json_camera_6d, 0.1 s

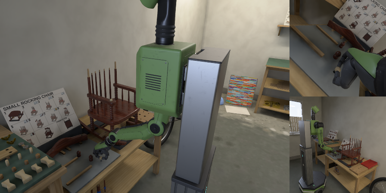R -270 386 1228, -3 92 39, -93 -17 33, 5, tips 18 31 106, 19 59 108, 6 43 65, -10 41 58. Base. Camera 838, 3 -92 -39
{"arm": {"position": [-0.270, 0.386, 1.228], "rotation": [-0.372, 0.354, -0.858, -0.928, -0.171, 0.332], "gripper": 0.005, "thumb": [0.018, 0.031, 0.106], "index": [0.019, 0.059, 0.108], "middle": [0.006, 0.043, 0.065], "ring": [-0.010, 0.041, 0.058]}, "base": [0.000, 0.000, 0.000]}

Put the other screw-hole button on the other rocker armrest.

{"arm": {"position": [-0.260, 0.349, 1.217], "rotation": [-0.388, 0.351, -0.852, -0.921, -0.177, 0.347], "gripper": 0.002, "thumb": [0.017, 0.033, 0.105], "index": [0.019, 0.055, 0.106], "middle": [0.006, 0.044, 0.064], "ring": [-0.010, 0.042, 0.058]}, "base": [0.000, 0.000, 0.000]}
